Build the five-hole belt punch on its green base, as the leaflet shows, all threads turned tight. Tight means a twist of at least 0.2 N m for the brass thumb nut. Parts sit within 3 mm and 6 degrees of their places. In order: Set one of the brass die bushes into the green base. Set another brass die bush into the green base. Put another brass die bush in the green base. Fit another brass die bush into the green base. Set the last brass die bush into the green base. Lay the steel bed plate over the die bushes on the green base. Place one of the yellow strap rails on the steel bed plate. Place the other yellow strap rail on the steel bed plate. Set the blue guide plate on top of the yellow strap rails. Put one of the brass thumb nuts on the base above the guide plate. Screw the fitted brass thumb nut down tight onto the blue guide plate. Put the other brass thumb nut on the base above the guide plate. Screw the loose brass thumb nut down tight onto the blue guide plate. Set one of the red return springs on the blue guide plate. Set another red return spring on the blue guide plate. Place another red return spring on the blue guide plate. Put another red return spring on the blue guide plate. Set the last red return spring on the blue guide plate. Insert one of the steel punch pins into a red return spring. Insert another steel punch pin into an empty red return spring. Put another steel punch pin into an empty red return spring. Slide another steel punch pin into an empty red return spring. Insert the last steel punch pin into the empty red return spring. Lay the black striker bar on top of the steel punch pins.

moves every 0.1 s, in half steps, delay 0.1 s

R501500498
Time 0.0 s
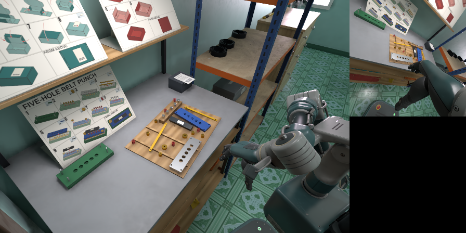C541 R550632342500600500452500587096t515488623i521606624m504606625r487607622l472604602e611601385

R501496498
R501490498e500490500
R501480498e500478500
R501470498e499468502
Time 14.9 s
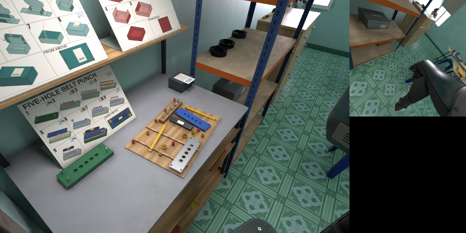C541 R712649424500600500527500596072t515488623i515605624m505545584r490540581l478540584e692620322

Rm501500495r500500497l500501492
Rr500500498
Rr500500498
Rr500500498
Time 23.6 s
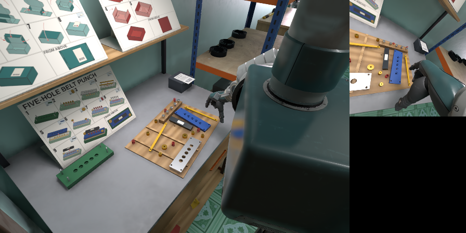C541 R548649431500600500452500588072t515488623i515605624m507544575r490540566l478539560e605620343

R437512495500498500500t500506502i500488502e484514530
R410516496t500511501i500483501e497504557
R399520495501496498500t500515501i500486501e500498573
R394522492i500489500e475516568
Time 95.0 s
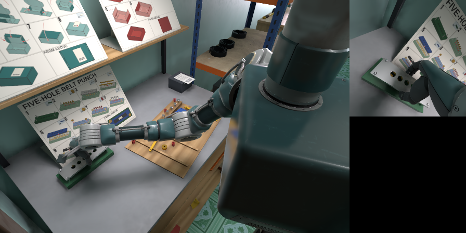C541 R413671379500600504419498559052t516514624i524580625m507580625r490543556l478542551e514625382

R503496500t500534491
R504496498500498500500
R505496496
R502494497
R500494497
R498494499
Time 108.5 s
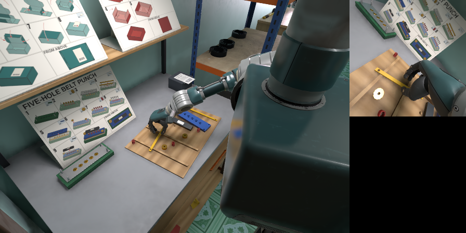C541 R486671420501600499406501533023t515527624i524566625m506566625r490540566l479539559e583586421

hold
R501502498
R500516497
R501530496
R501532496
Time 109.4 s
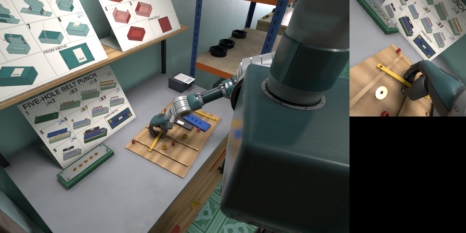C541 R486679420501600499406501533023t515527624i524566625m506566625r490540566l479539559e582593418

Rt500503500i500497500m500498500
Rt500505500i500495500m500495500
Rt500505500i500495500
Rt500505500i500495500m500495500
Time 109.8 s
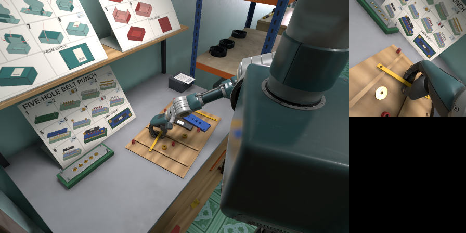C541 R486679420501600499406501533019t515530624i524563625m506564625r490540566l479539559e582593418

Rt500504500i500495500m500495500
Rt499504500i500495500m500495500
Rt499500500m500495500
Rt500504499i499498499m500499499
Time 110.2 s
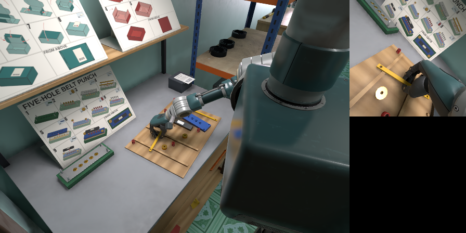C541 R486679420501600499406501533009t515534625i524558626m506558626r490540566l479539559e582593418

Rt501512496i499496498m500497498r500500498l500500498
Rt502518493i498494497m500495496r500500497
Rt502518493i498492497m500493496r500500497l501500497
Rt502516494i498491497m499492496r500500497
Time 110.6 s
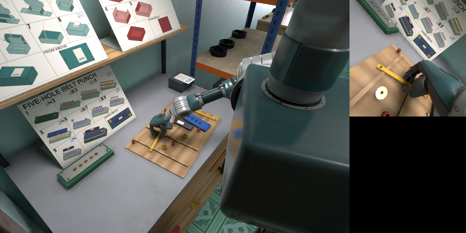C541 R486679420501600499406501533007t515536624i524557625m506557625r490540564l479539558e582593418

R501498498r500500497l501500498
Rr500500497l500500498
Rr500500497l500500498
R501496498
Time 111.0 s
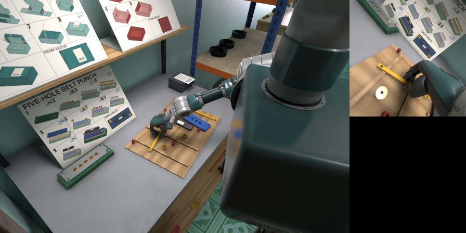C541 R486679420501600499406501533006t515536624i523557625m506557625r490540561l479539555e582593418

R500480497r500501497l500501498
R501460496
R501444498
R501438498t501515495r500501499l500501499e498438528
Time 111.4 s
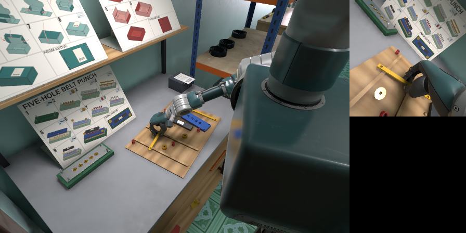C541 R486675420501600499406501533006t515536624i523557626m506557625r490541558l479540553e583590420

R500444497e496442524
R501458496e496456517
R501476496r499501499l500501499e496474509
Re497488505
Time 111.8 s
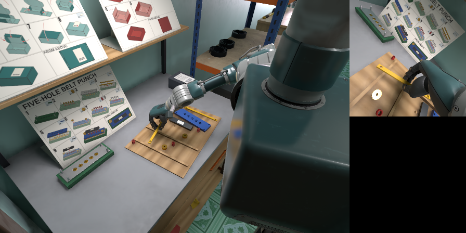C541 R486664420501600499406501533006t515536624i523557625m506557625r490542557l478541552e582579424

hold
hold
hold
hold
R501498498e515524486
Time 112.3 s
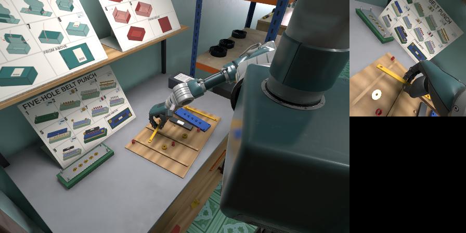C541 R486663420501600499406501533006t515536624i523557625m506557625r490542556l478542551e582578424

Re526552470
R503500500e531566459
R503500500503500500500e528568453
Re521572449
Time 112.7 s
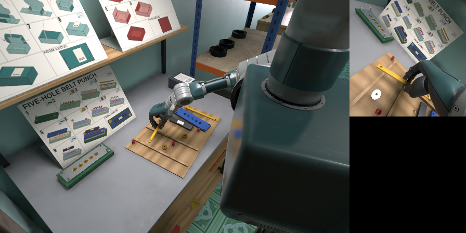C541 R486663420501600499406501533006t515536624i523557625m506557625r490542556l478542551e586587419

Re517574444
Re511574439
R502498497e505572437
R502500497500502500500e498572433
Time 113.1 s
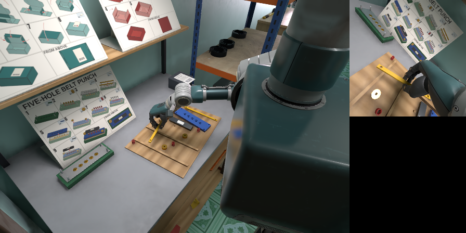C541 R486663420501600500406501533006t515536624i523557625m506557625r490542556l478542551e590603407

Re489572429
Re480570427
Re473566427
R502500497e468558431
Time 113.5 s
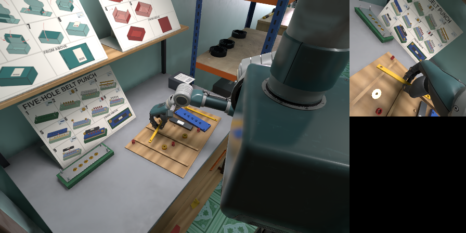C541 R486663420501600500406501534006t515536624i523557625m506557625r490542556l478542551e588618392

Re477536457
hold
hold
R476496488500502500500
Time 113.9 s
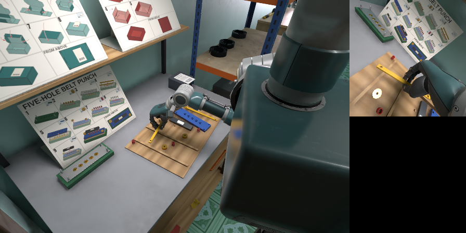C541 R486663420501600500406501534006t515536624i523557625m506557625r490542556l478542551e584627382

R451494473500504500500
R425496460500506500500
R413498457500508500500
R407498455500508500500
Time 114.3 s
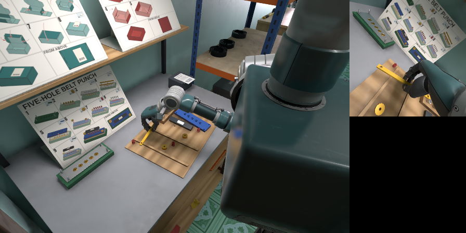C541 R475663414501600500407501537006t515536624i523557625m506557625r490542556l478542551e576630382

R408496453500508500500
R408496453500508500500
R408498453502510501500e408516467
R408498453502510501500e409512463
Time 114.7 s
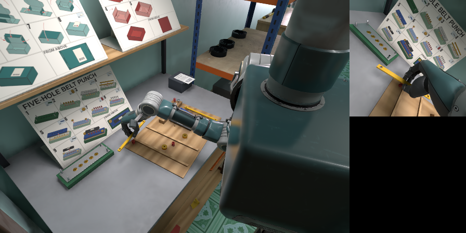C541 R455663405501600500410501543006t515536624i523557625m506557625r490542556l478542551e557635378

R410498451499508502500
R410496451499508502500e416496488
R408496453502508501500e422486504
R408496453502508501500e421478515
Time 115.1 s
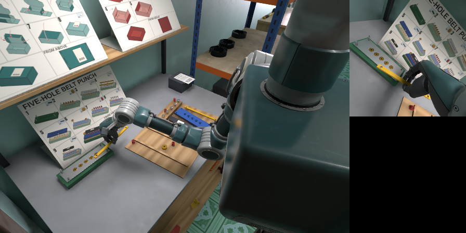C541 R435663395501600500413501549006t515536624i523557625m506557625r490542556l478542551e538637372

R408496453499508502500e420472517
R412498455499508502500e419468512
R418498457502508501500e423464509
R436508465502506501500e440468512
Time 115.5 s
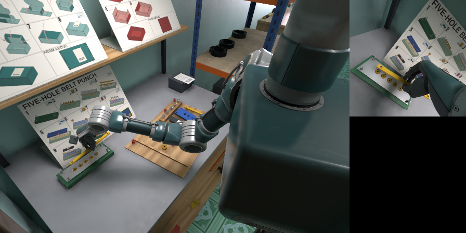C541 R416663386501600500416501554006t515536624i523557625m506557625r490542556l478542551e520631375

R460516477500504503500e462476512
R484514491499502502500e484488509
R498504496e495496504
R502498497
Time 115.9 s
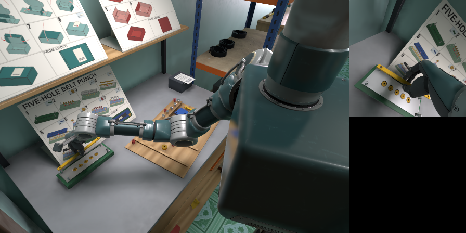C541 R408666383500600500417500556006t515536624i523557625m506557625r490542556l478542551e512626377

hold
hold
hold
R500506497499508502500
R501512496498514503500e496498499
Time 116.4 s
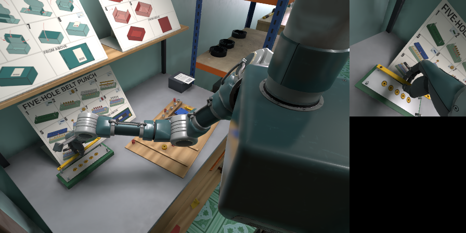C541 R408666383500600500417500556006t515536624i523557625m506557625r490542556l478542551e512626377

R501512496e496494509
R502506501500504500500e497492515
R503504500
R503502495
